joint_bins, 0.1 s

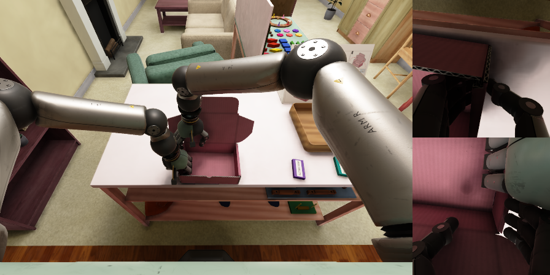R joints 97 -4 -116 72 -64 16 66, 551 60 899, -1 4 -100, -20 98 4, 62, tips 0 -41 145, 23 39 147, 0 39 147, -23 39 146. L joints 88 30 -116 108 -56 -16 75, 482 100 826, 15 -12 -98, 0 99 -12, 4, tips 0 12 144, 23 -9 145, 0 -10 146, -23 -10 146. Torso joints 763. Base. Head 0 52. Camera 131 1 1483, 62 0 -79, 0 -100 0

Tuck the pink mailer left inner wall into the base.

127 129 129 129 128 127 131 126 128 128 128 128 128 128 128 128 128 128 128 128 128 128 128 128 128 128 128 0 128 128 128 128 128 128 128 128 128 128 128 128 128 128 128 128 128 128
